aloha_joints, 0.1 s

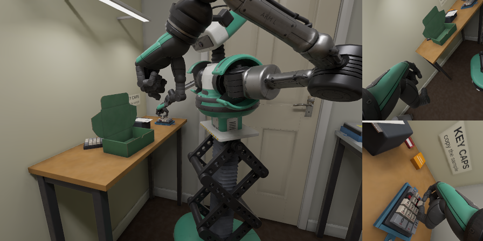R joints 82 129 -107 132 29 -51 53, 234 -574 47, -18 -33 -93, 88 -48 0, 4, tips 18 33 107, 18 58 108, 7 45 62, -10 42 56, -22 42 51. L joints 82 108 -52 106 128 -87 -43, 329 438 326, 1 0 -100, -65 76 -1, 16, tips 17 -25 107, 17 -69 108, 7 -43 74, -10 -40 66, -21 -39 60. Torso joints 281. Base. Camera 372 829 392, -19 -95 -26, -98 20 0
[1.436, 1.888, -0.910, 1.848, 2.238, -1.511, -0.759, 0.17, 0.017, -0.025, 0.107, 0.017, -0.069, 0.108, 0.007, -0.043, 0.074, -0.010, -0.040, 0.066, -0.021, -0.039, 0.060, 1.426, 2.251, -1.863, 2.299, 0.515, -0.889, 0.920, 0.04, 0.018, 0.033, 0.107, 0.018, 0.058, 0.108, 0.007, 0.045, 0.062, -0.010, 0.042, 0.056, -0.022, 0.042, 0.051, 0.281, 0.000, 0.000, 0.000]

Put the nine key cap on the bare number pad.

[1.436, 1.888, -0.910, 1.848, 2.238, -1.511, -0.759, 0.17, 0.017, -0.025, 0.107, 0.016, -0.070, 0.107, 0.007, -0.043, 0.074, -0.010, -0.040, 0.066, -0.022, -0.040, 0.059, 1.429, 2.239, -1.888, 2.289, 0.488, -0.882, 0.941, 0.00, 0.018, 0.039, 0.103, 0.019, 0.052, 0.105, 0.007, 0.044, 0.063, -0.010, 0.042, 0.056, -0.021, 0.041, 0.051, 0.281, 0.000, 0.000, 0.000]
